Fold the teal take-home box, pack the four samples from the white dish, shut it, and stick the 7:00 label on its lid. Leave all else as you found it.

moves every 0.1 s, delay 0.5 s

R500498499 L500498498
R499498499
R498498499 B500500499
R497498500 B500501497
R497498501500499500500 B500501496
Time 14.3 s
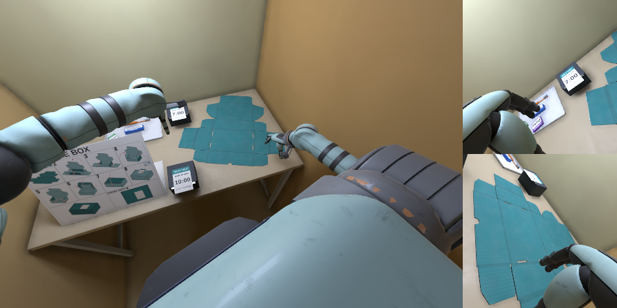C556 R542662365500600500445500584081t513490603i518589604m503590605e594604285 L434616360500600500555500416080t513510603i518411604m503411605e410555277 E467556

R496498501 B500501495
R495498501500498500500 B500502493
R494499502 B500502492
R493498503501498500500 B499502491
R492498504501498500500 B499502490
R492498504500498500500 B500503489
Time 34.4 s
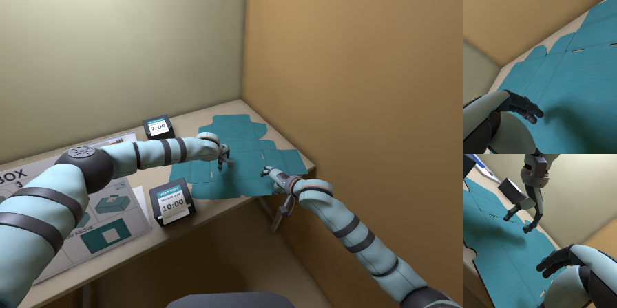C546 R529634341484594530457466584061t513502604i518576605m503577605e593616253 L488638369500600502469502405061t512498604i518424606m503423605e425569303 E498540

R500507490508499504500 L495498519
R499514486513498506500 L493499533500501500500
R498520492514498506500 L493502537
R497522502511498505500 L494506531501501500500
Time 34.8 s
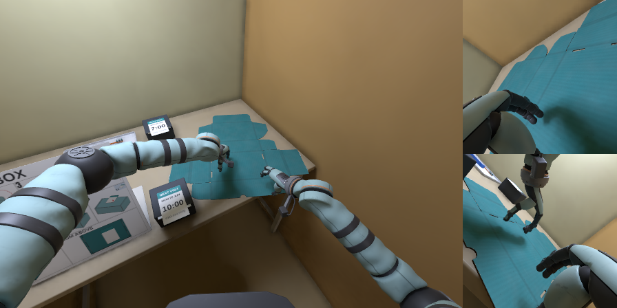C546 R529634341484594530457466584062t513502604i518576605m503577605e593616253 L488638369500600502469502405061t512498604i518424606m503423605e425569303 E498540

R495518511506499504500 L496510516
R495512514503500502500 L498512504
R496505507 L498512499
R498496501 L498510497
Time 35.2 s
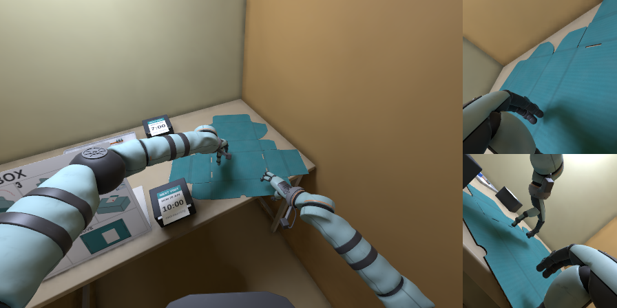C546 R529640338476587544458450576062t513502604i518576605m503577605e592619242 L486638382500600501468501405062t512498604i518424606m503423605e435571303 E498540

R499484501 L498509496
R499475504
R498472508
R498472511499500499500 L499510499501500499500m500501501
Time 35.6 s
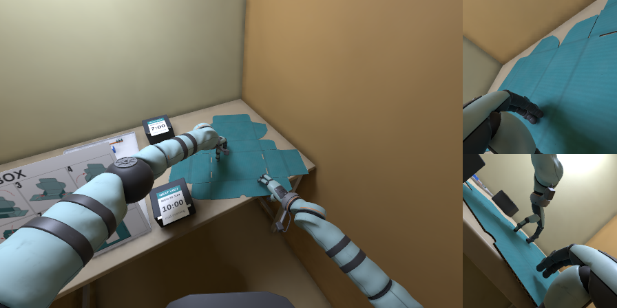C546 R527646342473583549460444572062t513502604i518576605m503577605e589620243 L485643387500600502468502405062t513499604i518424606m503423605e445575301 E498540

R498472515497500498500 Lt501502501i500499500
R496475520495500498500t499505501 Lm501501501
R494480524494500497500t499506501 L498510498
R493484527493500496500t499507501 L498510498t502503500
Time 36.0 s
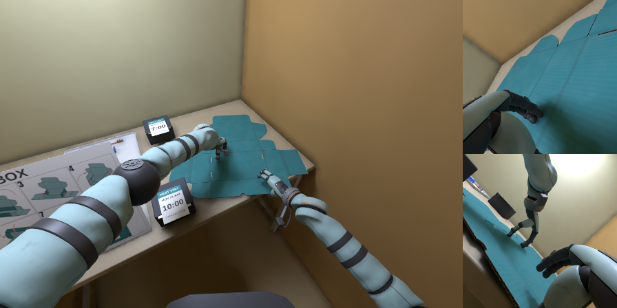C546 R527638345473583549460444573065t514499604i518576605m503577605e590619248 L484643387500600501468501405061t512497604i518424606m503423605e447575302 E498540

R492489529492500495500t499509501
R491494530492500495500t499510501
R491499530492500495500t499511501 Lt502504500
R491503529492500496500t500511501
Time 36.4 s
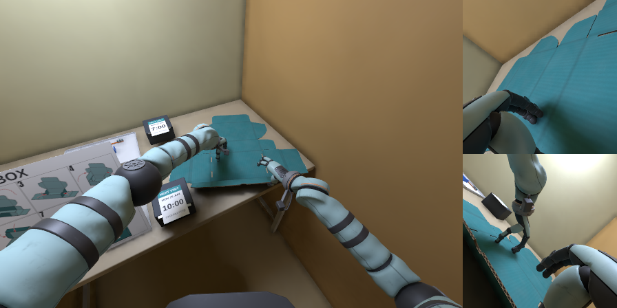C546 R526628352476587543458450576067t513497604i518576605m503577605e591615260 L485643387500600501468501405060t512496605i518423606m503423605e448576302 E498540

R491506525493500496500t501511501
R492508521494500496500
R493510518496500498500t501510501 Lt502504499
R495509513498500499500t501509500
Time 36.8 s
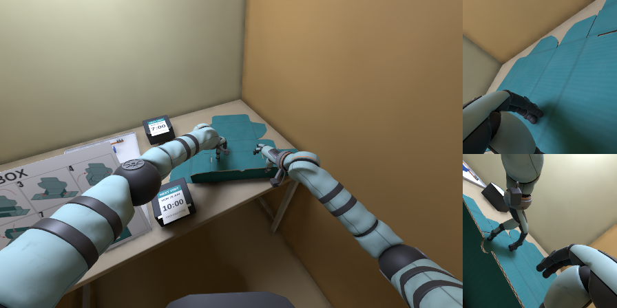C546 R523626364482593532455463581065t511499604i518576605m503577605e586608276 L485643387500600501468501405061t512497605i518423606m503423605e448575302 E498540

R497504507t502508500
R499498500 Lt501504500
R503487490498499499500
R509477481495497499500
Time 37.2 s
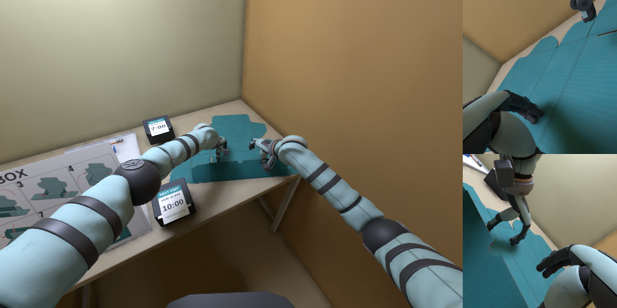C546 R520630373487596523453473584061t512503605i518576605m503577605e580603285 L485643387500600501468501405061t513497605i518423606m504424605e448575302 E498540

R517475475492494499500t500504500
R524479472491490501500t499501500
R529487472490489503500t499499500
R533494473489489504500t499495500
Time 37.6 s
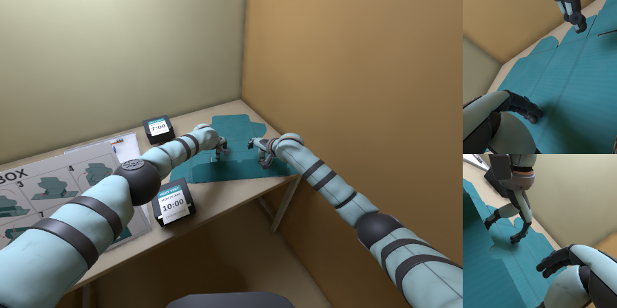C546 R520628372488597521452476584058t513506605i518576605m503577605e580602286 L485643387500600501468501405062t513498604i518423606m504424605e448575302 E498540

R536502476490490505500t499494500 Lm500499501
R533507481492493506500t499494500
R518505490495496504500
R505501497
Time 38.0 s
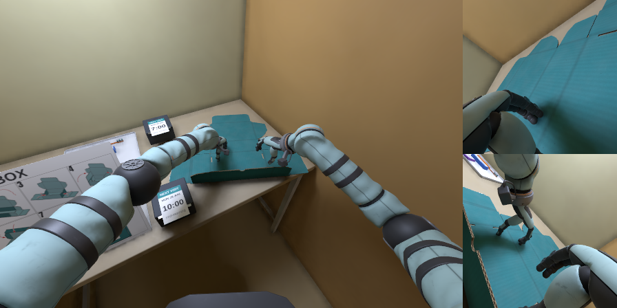C546 R530620360485599507442485580055t513509605i518576605m503577605e594596282 L485643387500600501468501405062t513498604i518423606m504424605e448575302 E498540

Lm500498501
hold
hold
hold
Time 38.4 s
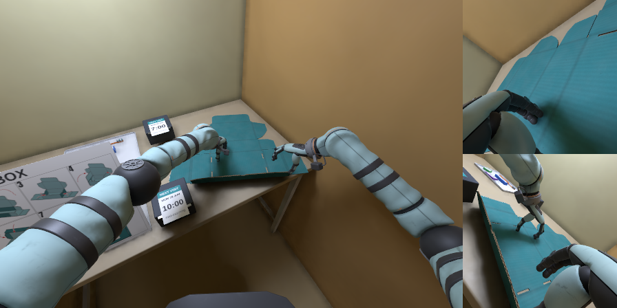C546 R542622352477597495435489575061t512503605i518576605m503577605e603594276 L484643387500600501468501405061t513498604i518423606m504424605e447575302 E498540

R499501502
R498501502 Lt501504501
hold
Lm500497500
hold
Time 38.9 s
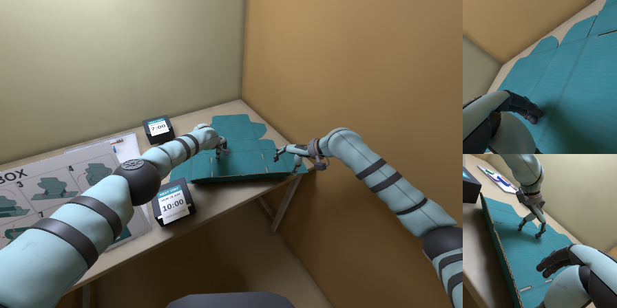C546 R543622352477597494434489575062t512502605i518576605m503577605e603593276 L485643387500600501468502405061t513498604i518423606m504424605e448575302 E498540

Lt501505499
R500509501 Lt501506499
R501525502500499500500
R500533505500497500500 Lt502506499
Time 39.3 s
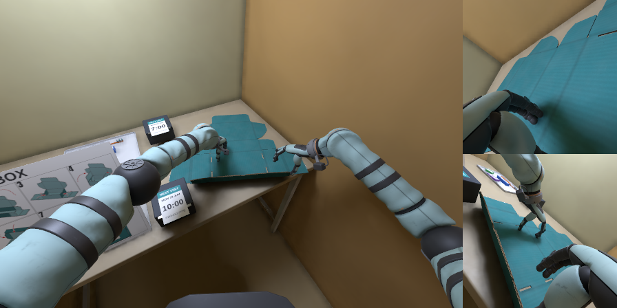C546 R543622352477597494434489575062t512502605i518576605m503577605e603594276 L485643387500600501468501405061t513497606i518423606m503424606e448575302 E498540

R498531507500496500500 Lt502506498
R496518513501494499500
R495502522501490499500 Lt502506499
R493493526500488499500 Lm500499501
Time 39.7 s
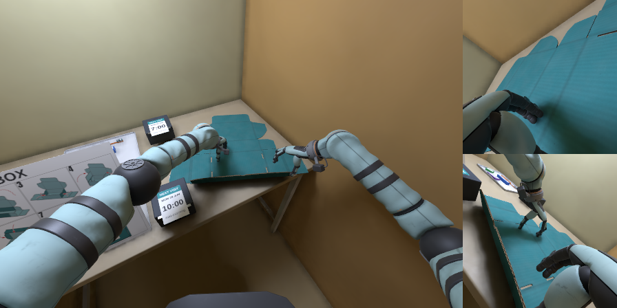C546 R543627353477597494434489574062t512502605i518576605m503577605e601596275 L485643387500600500468501405061t512497605i518423606m503422605e448575302 E498540

R491490526500488499500
R487491524501491499500 Lm500500501
R482492522502495499500
R478493517t500501500 Lm499499501
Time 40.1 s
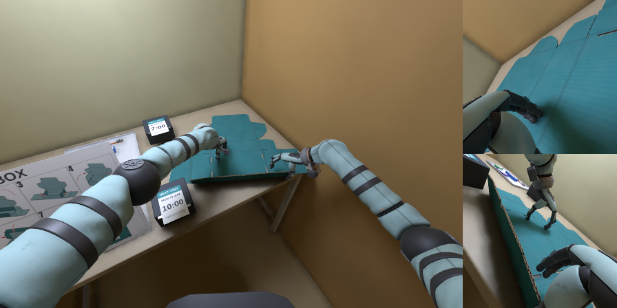C546 R542636359478597492426489567062t512502605i518576605m503577605e594598281 L485643387500600501468501405062t513498604i518423606m504422605e447575302 E498540

R475493512501500499500
R473494505t501502500
R472495498501501499500
R473497492t501503500
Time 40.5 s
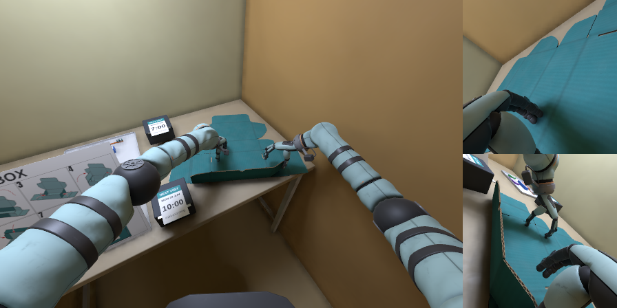C546 R537633369480597490418489556063t512501605i518576605m503577605e583591293 L485643387500600501468501405063t513499604i518423606m504423605e447575302 E498540

R475500487501500499500
R478502483t501503500
R482504481501500500500 Lt502504500
R487505482
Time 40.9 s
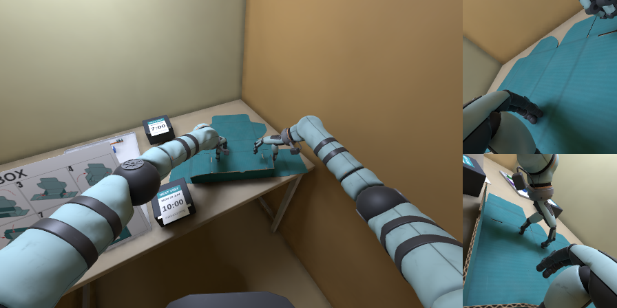C546 R526630372481598491418489556063t512500604i518576605m503577605e577590296 L485643387500600501468501405063t513499604i518423606m503423605e448575302 E498540

R491506483500500500500
R494504488 Lt502503500
hold
R502498506 L498495496
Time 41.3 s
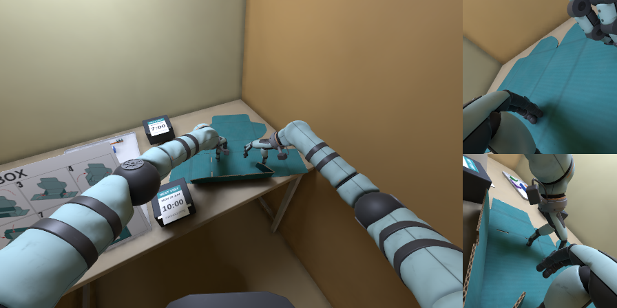C546 R516631365482598493418489556061t513503604i518576605m503577605e578594293 L485643387500600501467502405063t513499604i518423606m503423605e448575302 E498540

R506494518t501500500 L497473495
R512490524t500499500 L493458487502498499500t500499500m500501500e449468510
R520489524500500500500 L488458470502495497500t499498500
R524489524500502500500t500499500 L484464455502493496500
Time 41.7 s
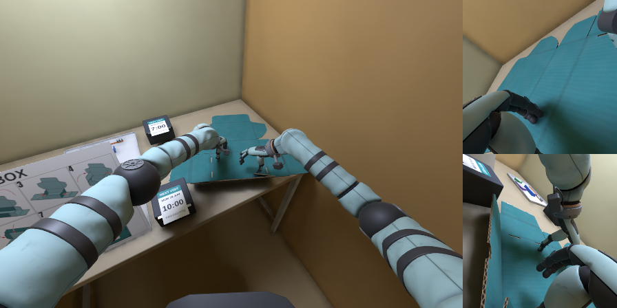C546 R514633360483598493418489556060t513503604i518576605m503577605e579597290 L485643387500600501467501405062t513498604i518423606m503423605e448575302 E498540

R523489525501505498500t500499500 L482468448503492495500t499498500
R514490521501510495500 L479475446503491495500
R498492512502518493500 L478483446502491496500
R486492505503523491500 L477493448502493497500
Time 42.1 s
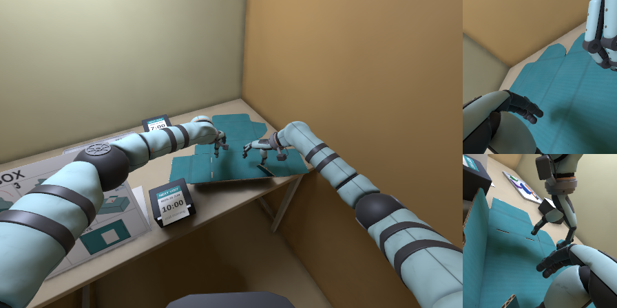C547 R520630369482598492417490555061t513503604i518576605m503577605e577591293 L482629380502600504471504404064t514500604i518423606m503423606e426564303 E498540

R481494501503523491500 L477504450502495497500
R483502501503520493500 L481508461502497498500e475505483
R488520501502515495500 L490504480
R493533500501510497500
